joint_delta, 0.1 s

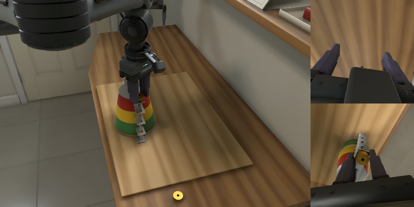R joints 119 71 -123 132 -80 3 28, 345 -343 193, 0 0 -100, -86 -50 0, 32. L joints 38 6 6 72 1 -110 55, 616 336 120, 0 0 -100, 91 -42 0, 94. Torso joints 656. Base. Camera 172 -986 673, 26 75 -61, 95 -32 0

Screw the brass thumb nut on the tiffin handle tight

R518498482503504503227500 L501500500501500498500500 T499 B500500500
